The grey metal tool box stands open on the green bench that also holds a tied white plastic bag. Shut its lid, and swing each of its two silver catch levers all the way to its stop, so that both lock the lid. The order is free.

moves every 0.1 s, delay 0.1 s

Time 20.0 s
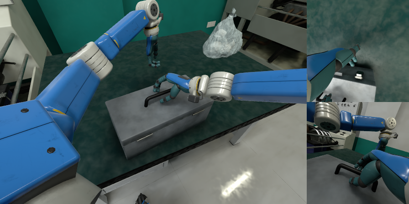C546 R505594351441580505456463582033t515522625i521570626m504570625e598529277 L510585406573564478564424489000t565405579i523420605m503418611e451554343

R509475494t500499500e499484496 L477449485m502498500e476475499
R512470495t500497500i500504500m500505500e490457489 L478456482e473474497
R515463493t500490500i500510500m500511500e487448485 L482467483e475477496
R515459488e487446480 L487478486e483484496
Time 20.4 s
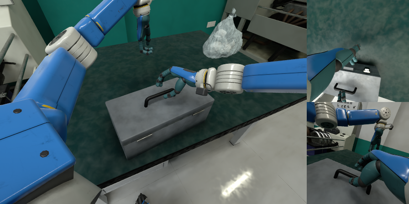C546 R509584349441580505456462582043t515518625i521576626m504576626e596516273 L502568401573565478564424489000t565405579i523420605m505416611e440545341

R515460480e498458474 L493488491e492491498
R516464475
R517471472 L502498498
R517479472
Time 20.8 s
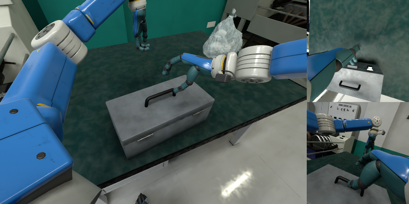C546 R515570341441580505457462582057t515511624i521582626m504583626e598502262 L500566399573564478564424489000t565405579i523420605m505416611e438543341

R514486476
R510491482
R505496490
R502499495
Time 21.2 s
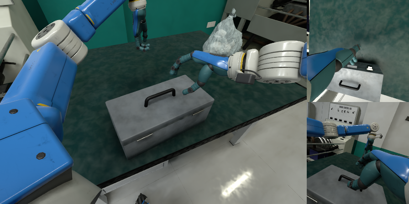C546 R519567334441580505456462582057t515511624i521582626m504583626e600498254 L500566399573564478564424489000t565405579i523420605m505416611e438543341

hold
hold
hold
hold
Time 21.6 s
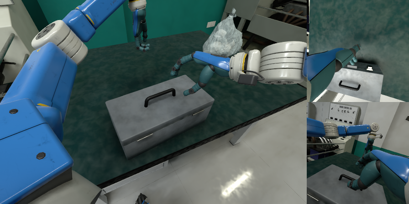C546 R519567334441580505456463582057t515511624i521582626m504583626e600498254 L500566399573564478564424489000t565405579i523420605m505416611e438543341

hold
L500498498
hold
hold
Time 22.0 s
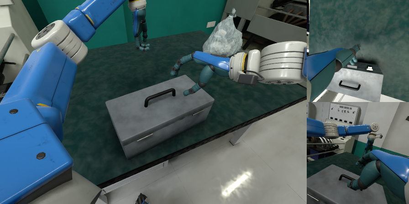C546 R519567334441580505456463582057t515511624i521582626m504583626e600498254 L500566399573564478564424489000t565405579i523420605m505416611e437543341

hold
hold
hold
hold
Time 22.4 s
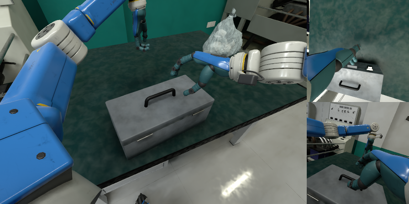C546 R519567334441580505456463582057t515511624i521582626m504583626e600498254 L500566399573564478564424489000t565405579i523420605m505416611e437543341

done
